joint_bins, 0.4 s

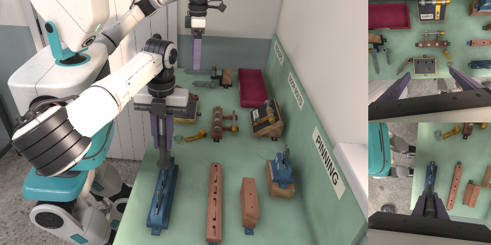R joints 135 48 -106 117 -55 94 -18, 349 -195 1061, 0 0 -100, 99 -11 0, 23. L joints 130 40 -100 85 119 -108 47, 450 231 1133, 0 0 -100, 0 -100 0, 128. Torso joints 310. Base. Camera 401 -770 1545, 1 81 -58, 100 0 2

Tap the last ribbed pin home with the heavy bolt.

138 96 138 95 148 139 131 24 128 127 128 127 128 128 128 255 128 128 128 128
